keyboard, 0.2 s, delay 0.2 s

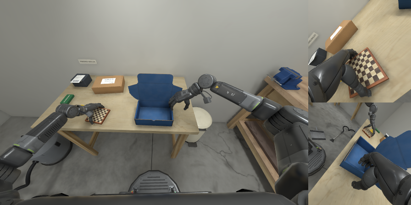R 151 495 397, 0 100 1, -100 0 4, 64, tips 15 7 124, 21 86 125, 4 86 125, -13 87 121, -28 89 109. L -405 612 429, 1 100 5, -23 5 -97, 96, tips 16 22 117, 21 -114 118, 4 -113 123, -12 -114 118, -28 -106 101. Base. Head -1 48. Camera 1480, 0 74 67, 100 0 0

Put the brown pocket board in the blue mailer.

R> x1 L> r14 thumb -1 -1 1
